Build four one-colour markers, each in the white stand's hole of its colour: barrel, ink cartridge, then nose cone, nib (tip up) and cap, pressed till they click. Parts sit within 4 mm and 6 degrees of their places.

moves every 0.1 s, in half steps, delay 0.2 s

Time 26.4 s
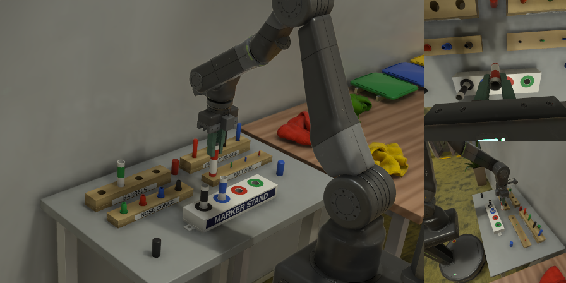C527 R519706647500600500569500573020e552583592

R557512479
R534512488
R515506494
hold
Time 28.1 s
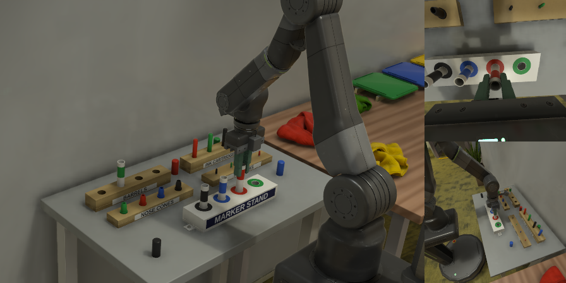C527 R535717641500600500569500573020e556582593

R502506498
hold
hold
hold
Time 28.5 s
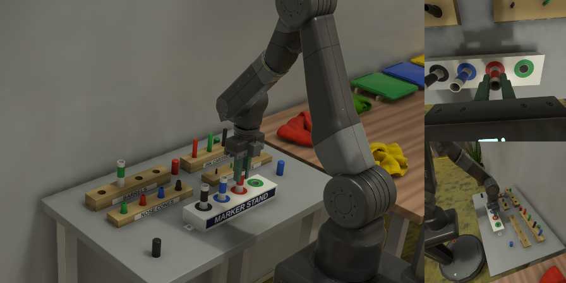C527 R535720641500600499569501573020e555583596

R500498498
hold
hold
hold
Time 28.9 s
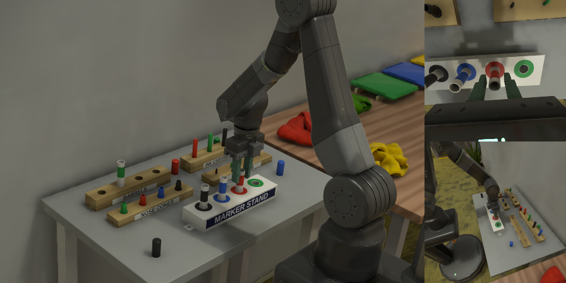C527 R535720641500600499569501573034e555584596

hold
hold
R500498498
hold
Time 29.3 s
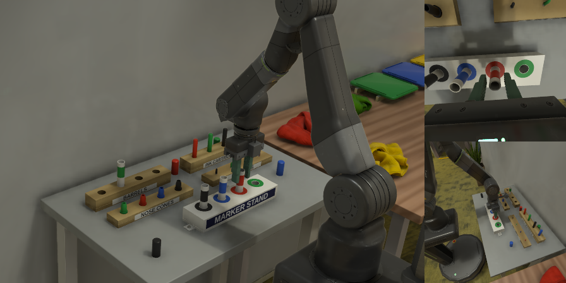C527 R535720641500600500569501573034e555583596

hold
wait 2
R500484498
R500468498
R492446497
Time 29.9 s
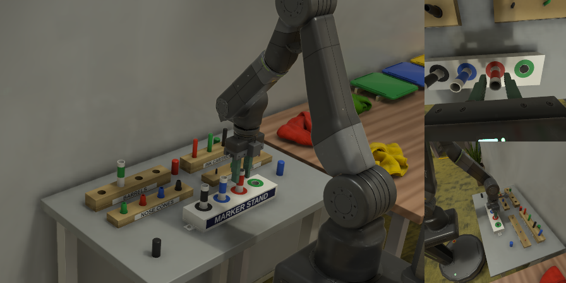C527 R535720641500600499569501573034e555583596

R478432497
R448446497
R418470497
R402488495
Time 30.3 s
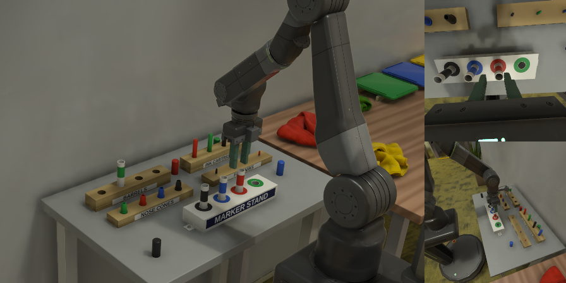C527 R531708641499600500569501573034e559579589

R400496495
R400498495
R400500497
R402500497
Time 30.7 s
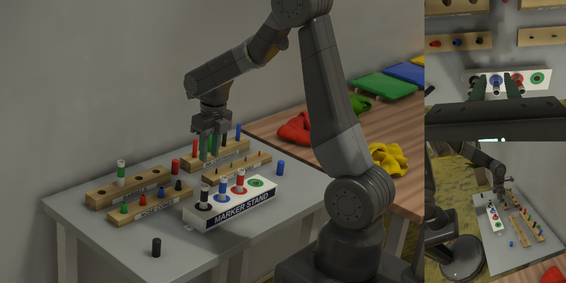C527 R509705640500600500569500573034e551582588

R402500495
R402498495
R402498495
R402500495
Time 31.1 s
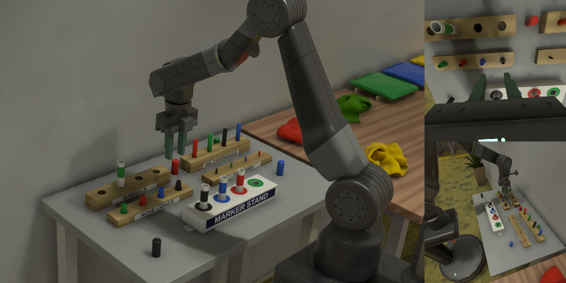C527 R483705639500600500569500573034e536590589

R404502498
R412504497
R424506496
R448508497
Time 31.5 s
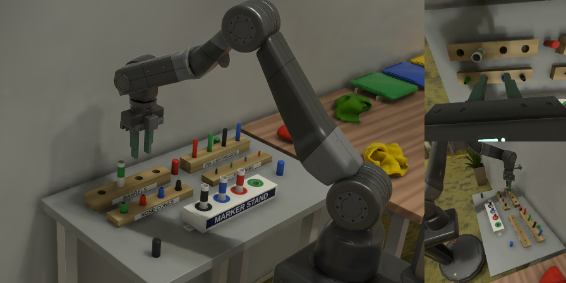C527 R462706639500600500569500573034e524600589

R472508498
R490504501
hold
R502500500
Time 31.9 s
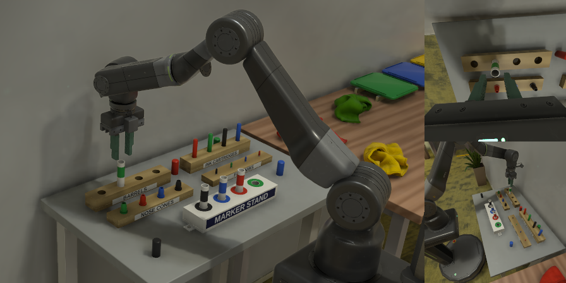C527 R454708638500600500569500573034e519604590

hold
R502500500
R502512500
R504528501
R504538501
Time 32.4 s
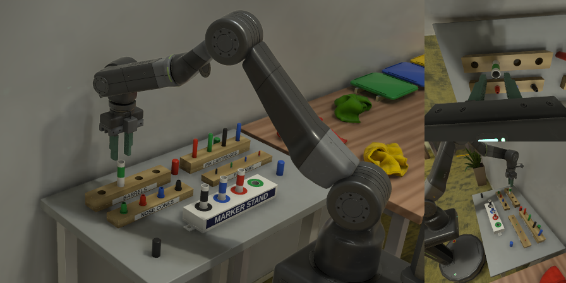C527 R453709638500600500569501573034e519605590

R502540500
R502534498
R502522498
hold
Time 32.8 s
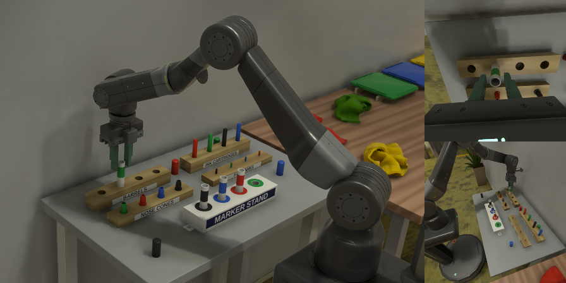C527 R453717639500600499569500573034e516608591

R502502500
R502500500502500500483
hold
R502498498500500500500
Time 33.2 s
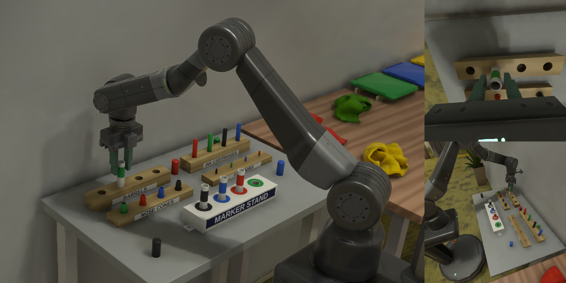C527 R453720639500600500569500573034e515610591

hold
R502498500
hold
R502498500500500500496
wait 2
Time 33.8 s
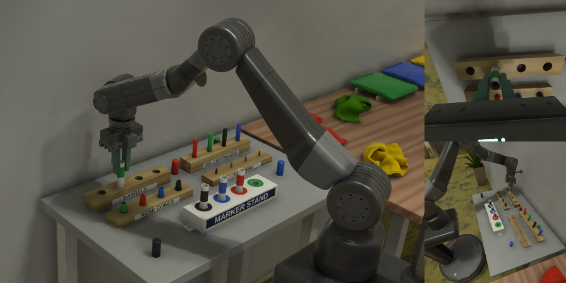C527 R453720639500600500569500573020e515610591

hold
hold
R504498501
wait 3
R502482500
R504464501
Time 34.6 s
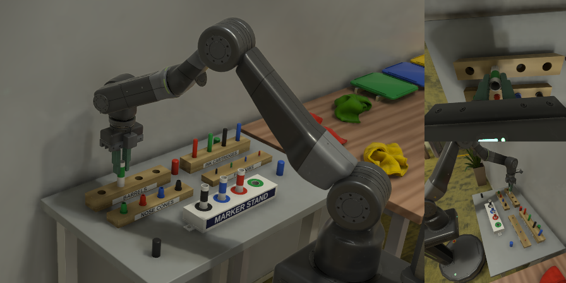C527 R454720639500600500569500573020e515610591

R512440500
R524428503
R555444509
R587470513
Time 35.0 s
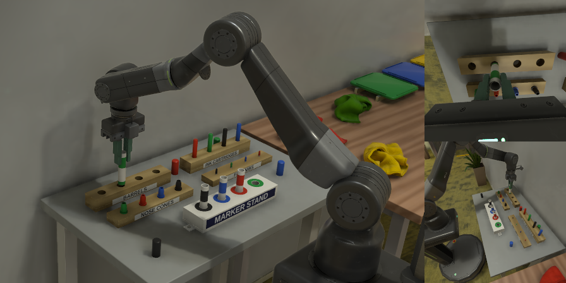C527 R456708639500600500569500573020e520603590

R601486515
R603496515
R603502515
R603502513
